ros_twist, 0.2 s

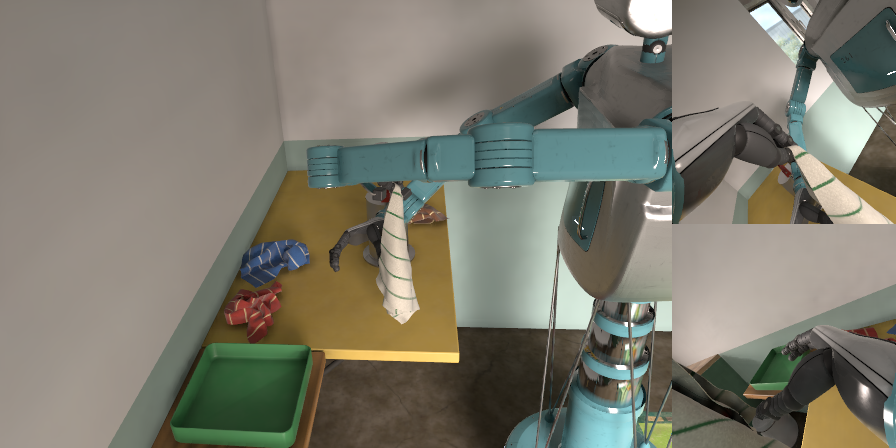R 587 61 196, -3 96 -28, 100 3 0, 84, tips 15 -3 125, 21 96 126, 4 96 125. L 502 76 392, -25 -47 -85, 39 75 -53, 0, tips 13 -40 125, 24 -47 125, 4 -48 126. Base. Camera 447 1077 865, 16 -86 -48, -99 -13 -8

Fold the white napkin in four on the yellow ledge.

right_twist: {linear: {x: 0.002, y: 0.013, z: -0.001}, angular: {x: 0.02, y: 0.00, z: 0.08}}
right_gripper: {position: 0.084}
right_thumb: {thumb_x: 0.000, thumb_y: 0.000, thumb_z: 0.000}
right_index: {index_x: 0.000, index_y: 0.000, index_z: 0.000}
right_middle: {middle_x: 0.000, middle_y: 0.000, middle_z: 0.000}
left_twist: {linear: {x: 0.000, y: 0.000, z: 0.000}, angular: {x: 0.00, y: 0.00, z: 0.00}}
left_gripper: {position: 0.000}
left_thumb: {thumb_x: 0.000, thumb_y: 0.000, thumb_z: 0.000}
left_index: {index_x: 0.000, index_y: 0.000, index_z: 0.000}
left_middle: {middle_x: 0.000, middle_y: 0.000, middle_z: 0.000}
cmd_vel: {linear: {x: 0.000, y: 0.000}, angular: {z: 0.00}}
